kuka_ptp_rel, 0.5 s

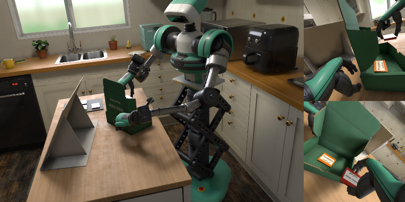R joints 33 29 -39 130 16 -103 51, 433 -94 970, 2 1 -100, 100 -3 2, 45, tips 15 17 125, 24 77 125, 6 77 125, -10 42 56, -22 42 51. L joints 45 23 -22 64 87 -77 -48, 570 122 910, -15 -45 -88, -52 79 -31, 34, tips 15 -22 124, 23 -71 125, 7 -71 125, -10 -40 66, -21 -39 60. Torso joints 293. Base. Camera 1056 1147 1516, -49 -78 -39, -82 56 -8

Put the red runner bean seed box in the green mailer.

R: PTP_REL {A1 7.80, A2 -13.39, A3 -9.06, A4 -17.56, A5 -3.08, A6 7.17, A7 -3.79}
R: GRIP(30.4)
L: GRIP(33.9)
